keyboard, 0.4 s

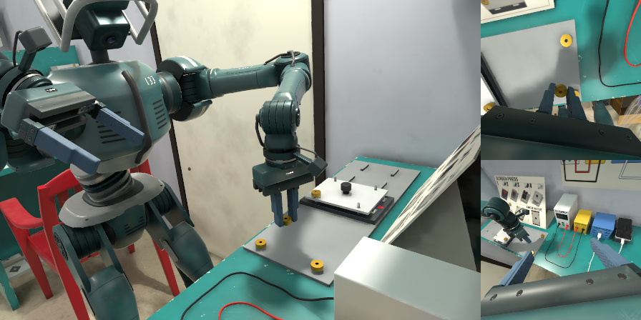R -184 122 420, 79 59 -15, -16 -4 -99, 110. L 57 351 582, 0 100 0, -90 0 -44, 22. Base. Camera 1234, -4 35 94, 99 10 0

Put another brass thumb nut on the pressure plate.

L> d66 r4 w46 q42 x10
